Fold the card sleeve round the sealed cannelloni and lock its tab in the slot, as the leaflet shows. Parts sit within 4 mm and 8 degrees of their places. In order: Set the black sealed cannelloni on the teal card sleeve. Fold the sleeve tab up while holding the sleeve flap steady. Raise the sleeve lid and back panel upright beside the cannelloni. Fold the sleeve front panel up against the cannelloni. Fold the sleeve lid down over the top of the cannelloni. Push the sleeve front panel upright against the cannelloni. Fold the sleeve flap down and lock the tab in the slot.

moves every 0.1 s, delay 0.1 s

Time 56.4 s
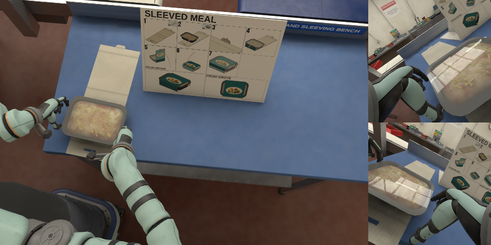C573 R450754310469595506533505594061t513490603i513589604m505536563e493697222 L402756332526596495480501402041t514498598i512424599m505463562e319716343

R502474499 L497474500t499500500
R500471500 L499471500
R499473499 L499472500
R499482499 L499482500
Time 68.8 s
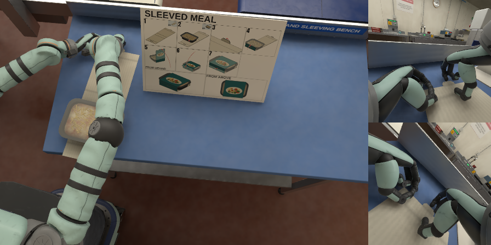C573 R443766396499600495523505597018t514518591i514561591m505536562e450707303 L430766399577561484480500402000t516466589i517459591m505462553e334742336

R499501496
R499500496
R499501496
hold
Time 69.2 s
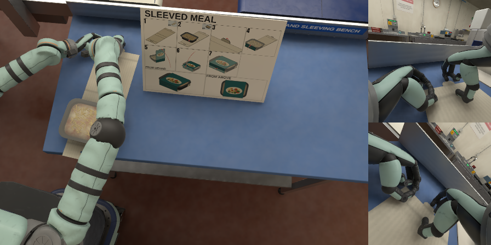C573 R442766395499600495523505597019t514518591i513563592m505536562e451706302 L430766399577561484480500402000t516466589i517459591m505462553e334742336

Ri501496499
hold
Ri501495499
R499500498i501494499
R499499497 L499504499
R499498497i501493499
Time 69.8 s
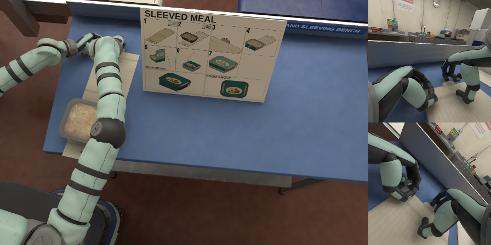C573 R442766395499600495523505597020t514518591i514564592m505536562e451706302 L430766399577561484480500402000t516466589i517459591m505462553e334742336

R499498498
R499497498i501491498
R499497497
R499498497i501490498
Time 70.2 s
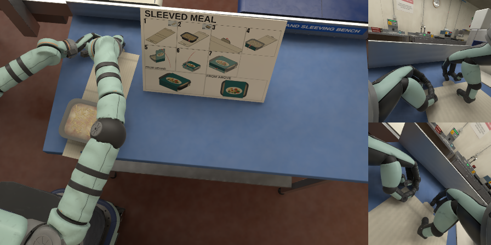C573 R442765394499600495523505597020t514518591i514564592m505536562e451705302 L430766399577561484480500402000t516466589i517459591m505462553e334742336

hold
Ri501489497
hold
Ri501489496
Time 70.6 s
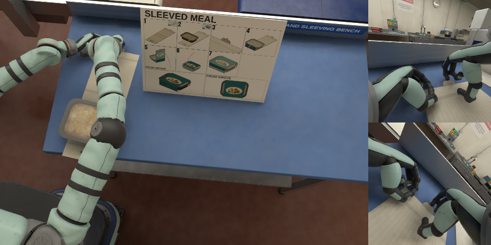C573 R442765394499600495523505597020t514518591i513563592m505536562e452705302 L430766399577561484480500402000t516466589i517459591m505462553e334742336

Ri502489496
Ri502489496
R499501497i501490497
L500504499
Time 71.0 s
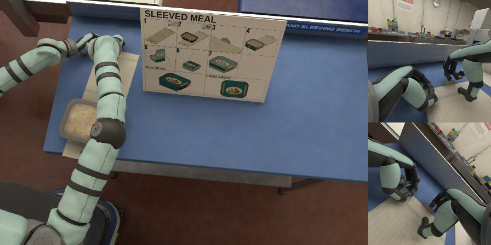C573 R442765394499600495523505597016t514518591i515556589m505536562e452704302 L430766399577561484480501402000t516466589i517459591m505462553e334742336

Ri500498501
Ri499500501
Ri499502502
Ri499503502
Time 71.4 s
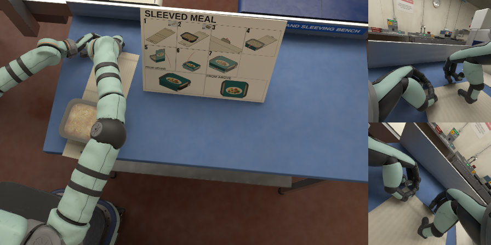C573 R442765394499600495523505597014t514518591i515553590m505536562e452705302 L430766399577561484480501402000t516466589i517459591m505462553e334742336

R500499498i499504502
R499499496i499504501
R499499495i499504501
R499499494i499503500
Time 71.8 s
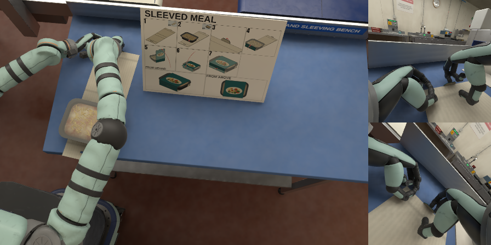C573 R442765393499600495523505597017t514518591i514559592m505536562e452704301 L430766399577561484480501402000t516466589i517459591m505462553e334742336

R499500494i499502500
R499501494
R499502495
R499503496
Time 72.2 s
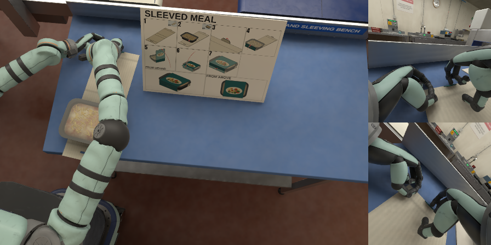C573 R441765391499600495523505597019t514518591i513563592m505536562e454702300 L430766399577561484480501402000t516466589i517459591m505462553e334742336

R500503496
R500502497i500498499
hold
hold
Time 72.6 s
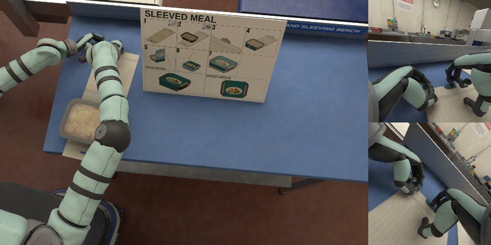C573 R441766390499600495523505597019t514518591i514562591m505536562e455702299 L430766399577561484480501402000t516466589i517459591m505462553e334742336

hold
R500501499i500498501
hold
hold
hold
hold
hold
hold
Ri500498501
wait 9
Ri500498500
hold
hold
hold
hold
R500499500
R501496503
R502495508
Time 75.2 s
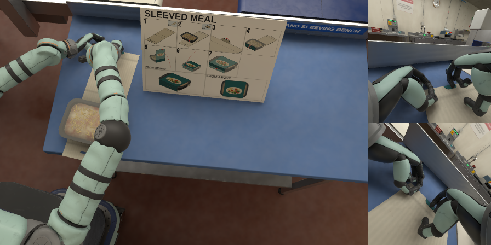C573 R441765390499600495523505597017t514518591i514559591m505536562e455702299 L430766399577561484480501402000t516466589i517459591m505462553e334742336

R502496511
R502499511i500501500
R502501510501500500500
R501503506503500499500i500502500
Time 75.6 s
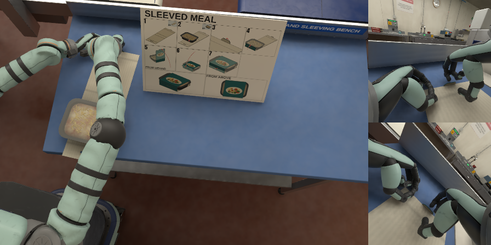C573 R442764395499600495523505597017t514518591i514559592m505536562e451705302 L430766399577561484480500402000t516466589i517459591m505462553e334742336

R500505502505500499500i500501500
R500503500504500499500
hold
hold
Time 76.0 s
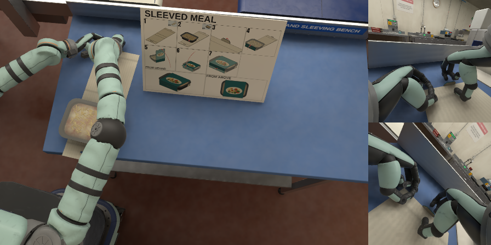C573 R442766396500600500523500597018t514518591i514561592m505536562e451706302 L430766399577561484480501402000t516466589i517459591m505462553e334742336

R501500501501500500500t500503500i500497500 L498498498500502500500t502485492i503513490
R501500502502500500500t501505500i501495500 L495492497500503500500t501488493i502511492
R500499501503500500500 L489490494t501489494i502510493
R499498498504500499500i501495500 L483491489t501491495i502508494e476502505
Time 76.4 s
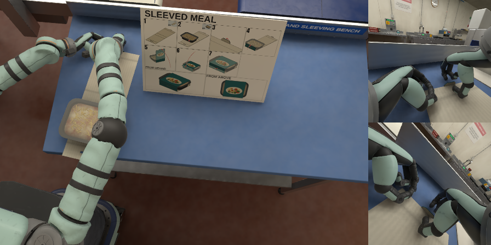C573 R443766398500600502523498597014t514521590i514557592m505536562e452706302 L429765398577562482477500403000t515466590i516459591m505462553e333742337

R498498496504500499500t500502500i500495500 L480493486t501492496
R498499497504500499500t500502500i500495500 L480495486i502507495
R500499498505500499500t500502500i500495500 L480496487t500493496
R500499498506500499500t500503500i501495500 L482496488t500493497i501506496
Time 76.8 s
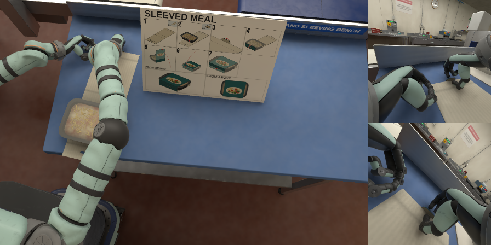C573 R443766397502600508523492597008t515524590i515552592m505536562e454704301 L421762394577561483478501403000t515466590i516458591m505462553e320743339

R500499498505500499500t500503500i501495500 L489497492t500495498i501504497m500500499
R499499497504500499500t500503500i501495500 L495498496t500499500i501501499m500501500
Rt500503500i500495500 Lm500501502
R500500498501500500500t500503500i500495499 Lt500500499m500501503
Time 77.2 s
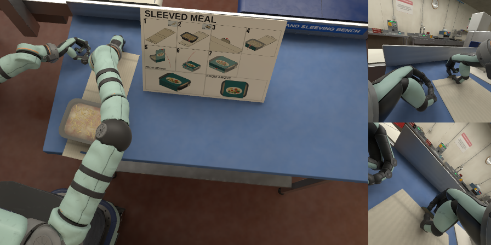C573 R443766397503599515522485596002t515527590i516546592m505536562e456703299 L417762391577561482477501403000t515466590i517458592m505462552e314745339

Rt500504500 Lm500500504
Rt500504500 Lm500500503
Rt500504500i500501500
Rt500499500i500499500
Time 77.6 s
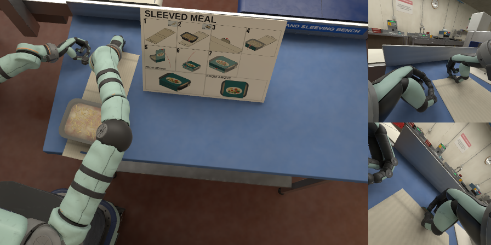C573 R443766397503599515522484596000t515531590i516543592m505536562e456703299 L417762391577561482477500403000t514467590i517458592m505463556e314745339

Rt500501499i500497498 L501499499
Rt500503498i501494497m500500498 L501499500
Rt501505497i502494496m500500497
Ri501494497
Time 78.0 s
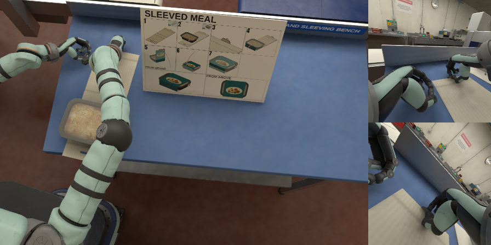C573 R443766397503599515522484596000t515532590i516543591m505536561e456703299 L417762392577561482477500403000t514467590i517458592m505463557e314745339

Rt501505498m500500497
Ri499494496
R499496498501500499500m500500497
R499493498503500499500 Lt500498500
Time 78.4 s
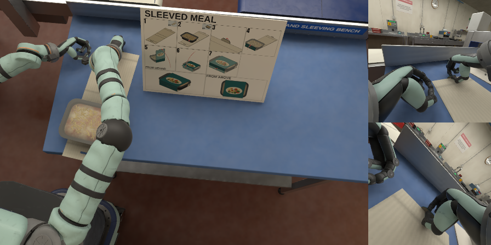C573 R443766397503599515522484596000t515532590i516542591m505536558e456703299 L417762392577561482477500403000t514467590i517458592m505463557e314745339

R500488497506500499500
R500484496509500498500m500500498 Li499502499
R499482495510500498500
R498481495511500498500
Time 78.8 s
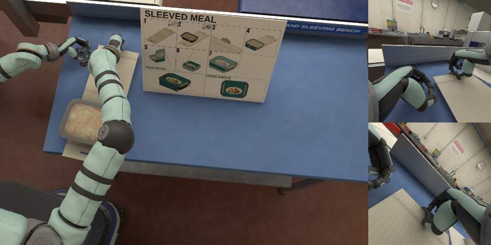C573 R443761397506596526522474594000t515532590i516542591m505537555e458699297 L417762392577561482477500403000t514467590i516458592m505463557e314745339

R499480494511500497500m500501498e506492494 L503499497
R499482494510500498500e506495495 L508500496
R499486495508500499500e505499497 L512500495
R499491496505500499500 L514501494
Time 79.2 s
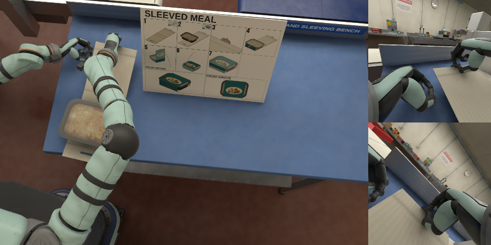C573 R443753396509591540521459589000t515532590i516542591m505537553e461695294 L420762391577561482477500403000t514467590i516458592m505463557e316745339

L514500494
R499497499 L513500494
R499498499 L510499495
Li501501499
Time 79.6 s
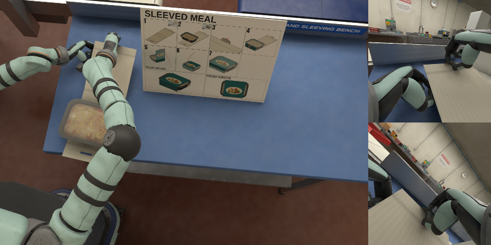C573 R442752395510590543521456587000t515532590i516542591m505538553e463694293 L426763389577561482477500403000t514467590i516458592m505463557e321745338

hold
hold
hold
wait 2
R499498498
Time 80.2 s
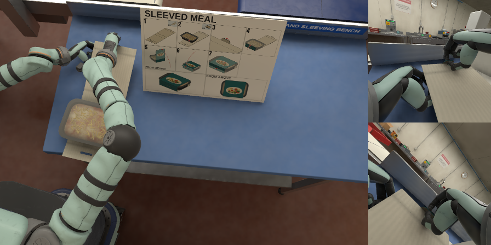C573 R442752395510590543521456587000t515532590i516542591m505538553e462694293 L426763389577561482477500403000t514466590i517457592m505463557e322745338

L499498498
hold
hold
Rt501504498i501495497 L500495498
Rt500501499i500498499 L500491498i500502498
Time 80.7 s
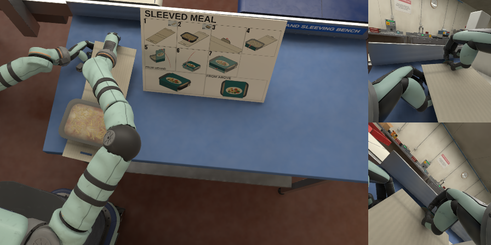C573 R442752395510590543521456587000t515532590i516542591m505538553e463694293 L426763389577561482477500403000t514466590i517457592m505463557e322745338

Rt500499500i500501500 L500493498
R499497498t500498500 L500496498i500502499
R499493496t500497500i500502500 Lt501499499
R499488493t500497500i500503500
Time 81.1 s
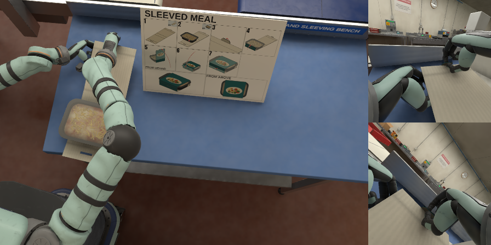C573 R442751395510590543521456588000t515531590i516544592m505538553e463694293 L427761389577561482477501403000t514466590i517457591m505463557e322745338

R497484487501499500500t500494501i499508500m500500501
R495482481500497500500t499490501i498513500m500499505 L499497497501500501500
R492480472499495500500m500499506 L498493492506500502500
R490478463499493500500t500496500m500499506 L497489487512499503500
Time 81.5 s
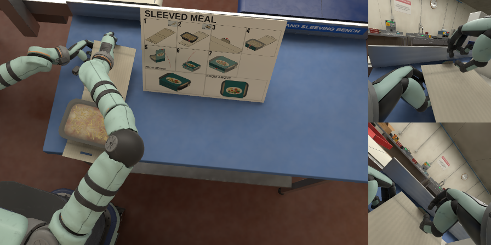C573 R441745389509590543518456588009t514523591i515553592m505537556e465689289 L427761388576562483477502403000t514467590i517457591m505463557e322744338

R489478457499491500500t500499500m500500505 L497486485515499503500
R489479453498488501500 L498484485514499503500
R490482452498485502500 L498483488511500502500
R491486452498483502500 L499482492508500501500
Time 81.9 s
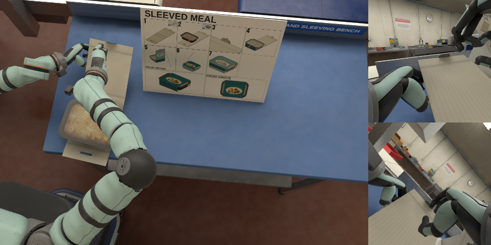C573 R436736370501590543504457590014t514521591i514558592m505536562e474681275 L425755383574567498478521405000t514467590i517457591m505463557e319746338

R492488452498482502500e519494460 L499480495504500501500
R492489452498481503500e516494459 L500478497
R491489452498481503500 L499477499
R492490455498482503500 L499476499
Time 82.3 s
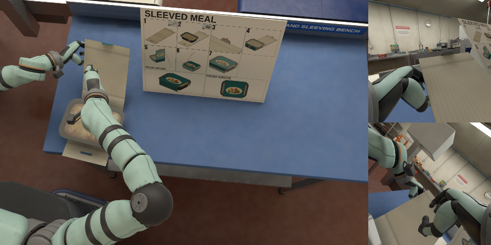C573 R432731350487591540481458589014t514521591i514558592m505536562e483679256 L425747382573568501477526406000t514467590i517458591m505463557e318744339

R494494472498489502500 L499477499e502485505
R497497490 L500478499e502485504
L499486500
hold
